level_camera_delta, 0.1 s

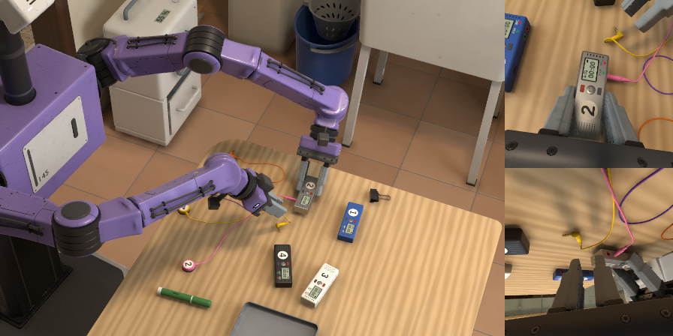R 87 1471 1249, 61 77 19, -30 0 95, 18. L 168 1505 1341, -22 76 -60, -94 0 35, 37. Camera 1530, 1 73 68, 100 -2 0

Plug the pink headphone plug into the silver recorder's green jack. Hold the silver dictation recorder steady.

R500500500 L505501501500520500463
